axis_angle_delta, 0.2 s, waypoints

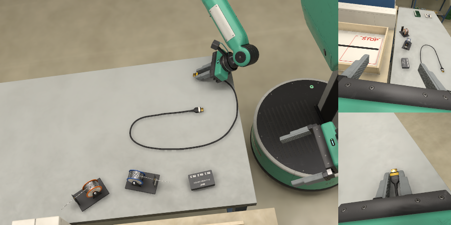R 546 -52 16, 74 -28 -61, -36 -93 -1, 19. L 437 468 318, 89 -9 -45, -14 -99 -8, 110. Camera 714 781 1234, -1 -50 -87, -97 21 -11

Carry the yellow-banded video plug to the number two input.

right position: 0.1 0.0 0.0; rotation: 0.33 -0.32 0.89 0.7; gripper: 0.1
left position: 0.0 0.0 0.0; rotation: 0.58 -0.81 0.00 0.1
